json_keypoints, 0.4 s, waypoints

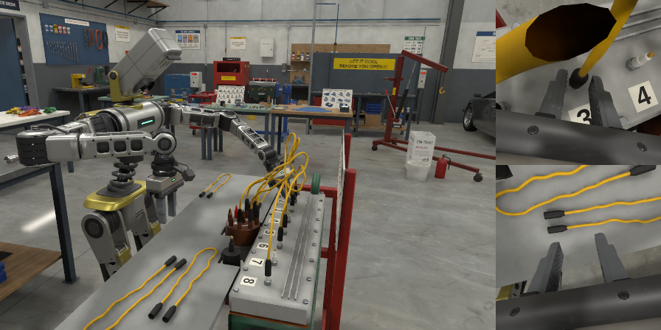R 381 -361 198, 0 0 -100, -6 -100 0, 39. L 644 159 81, 56 -31 -77, -48 -88 0, 27. Base. Camera 830 -1159 610, -26 92 -28, 96 27 2
{"right": {"points": [380.5, -361.1, 317.7, 382.7, -332.0, 197.6, 378.9, -390.7, 197.7]}, "left": {"points": [576.9, 195.8, 173.5, 633.0, 138.5, 81.2, 655.5, 179.4, 81.3]}, "base": [0.0, 0.0, 0.000]}

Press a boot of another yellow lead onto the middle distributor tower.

{"right": {"points": [381.0, -361.3, 316.9, 383.1, -332.2, 196.9, 379.3, -390.9, 197.0]}, "left": {"points": [561.3, 204.7, 192.5, 617.2, 147.5, 100.0, 639.6, 188.5, 100.0]}, "base": [0.2, -0.1, 0.000]}
